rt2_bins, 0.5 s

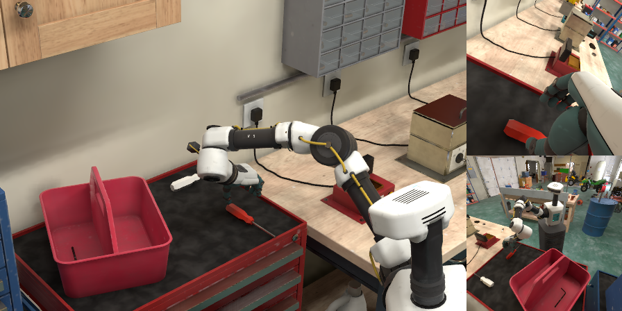R 448 -572 77, 2 -28 -96, -72 -67 18, 56, tips 15 11 125, 21 82 125, 4 82 125, -12 83 122, -27 82 111. Camera 389 1213 1205, 4 -87 -49, -100 -5 2

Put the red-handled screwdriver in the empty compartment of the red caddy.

0 128 127 86 128 128 128 156 128 132 128 128 123 128 128 123 128 128 123 128 128 128 128
